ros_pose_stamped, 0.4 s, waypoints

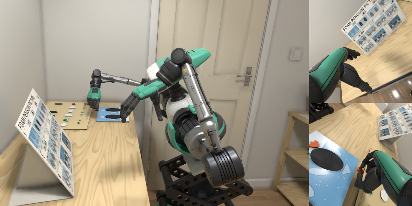R 530 -370 47, 1 0 -100, 1 100 0, 9, tips 17 30 106, 18 64 108, 7 44 66, -10 42 59, -22 41 54. L 338 330 273, 1 0 -100, -100 1 -1, 96, tips 15 12 123, 21 -106 124, 4 -106 125, -13 -107 122, -28 -104 102. Base. Camera 428 1100 561, -15 -94 -29, -99 14 7
right_pose: {position: {x: 0.5295, y: -0.3702, z: 0.0467}, orientation: {x: 0.005, y: 1.000, z: 0.001, w: 0.003}}
right_gripper: {position: 0.0089}
right_thumb: {thumb_x: 0.0171, thumb_y: 0.0299, thumb_z: 0.1063}
right_index: {index_x: 0.0176, index_y: 0.0639, index_z: 0.1080}
right_middle: {middle_x: 0.0067, middle_y: 0.0437, middle_z: 0.0662}
right_ring: {ring_x: -0.0098, ring_y: 0.0416, ring_z: 0.0593}
right_little: {little_x: -0.0215, little_y: 0.0408, little_z: 0.0537}
left_pose: {position: {x: 0.3385, y: 0.3303, z: 0.2727}, orientation: {x: -0.705, y: 0.709, z: -0.004, w: 0.003}}
left_gripper: {position: 0.0960}
left_thumb: {thumb_x: 0.0151, thumb_y: 0.0120, thumb_z: 0.1231}
left_index: {index_x: 0.0211, index_y: -0.1057, index_z: 0.1242}
left_middle: {middle_x: 0.0040, middle_y: -0.1062, middle_z: 0.1253}
left_ring: {ring_x: -0.0125, ring_y: -0.1069, ring_z: 0.1215}
left_little: {little_x: -0.0281, little_y: -0.1044, little_z: 0.1022}
base: {forward: 0.0000, left: 0.0000, turn_left: 0.000}

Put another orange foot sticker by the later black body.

right_pose: {position: {x: 0.4355, y: -0.3834, z: 0.0490}, orientation: {x: -0.051, y: 0.999, z: 0.004, w: -0.004}}
right_gripper: {position: 0.0000}
right_thumb: {thumb_x: 0.0180, thumb_y: 0.0338, thumb_z: 0.1052}
right_index: {index_x: 0.0186, index_y: 0.0609, index_z: 0.1069}
right_middle: {middle_x: 0.0067, middle_y: 0.0437, middle_z: 0.0661}
right_ring: {ring_x: -0.0100, ring_y: 0.0411, ring_z: 0.0598}
right_little: {little_x: -0.0211, little_y: 0.0408, little_z: 0.0537}
left_pose: {position: {x: 0.3386, y: 0.3305, z: 0.2726}, orientation: {x: -0.705, y: 0.709, z: -0.004, w: 0.003}}
